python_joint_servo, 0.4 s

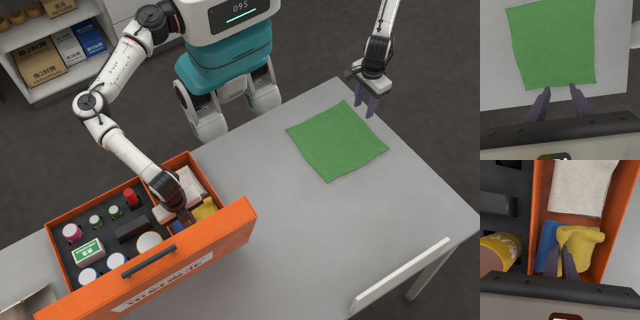R joints 74 61 -84 78 -90 78 16, 498 -410 47, 0 10 -99, -1 99 10, 9. L joints 98 50 -109 103 92 -77 -39, 459 254 98, 0 0 -100, -100 0 0, 48. Torso joints 339. Base. Camera 1114 -497 1253, -51 22 -83, 51 86 -8
right.servo_j([1.285, 1.073, -1.472, 1.369, -1.577, 1.361, 0.274])
right.gripper.move(0.009)
left.servo_j([1.704, 0.881, -1.895, 1.793, 1.604, -1.338, -0.675])
left.gripper.move(0.048)
torso.move(0.339)
base.move(0.000, 0.000, 0.000)

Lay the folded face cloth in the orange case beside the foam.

right.servo_j([1.283, 1.092, -1.459, 1.275, -1.469, 1.363, 0.151])
right.gripper.move(0.007)
left.servo_j([1.695, 0.879, -1.900, 1.790, 1.597, -1.328, -0.675])
torso.move(0.344)
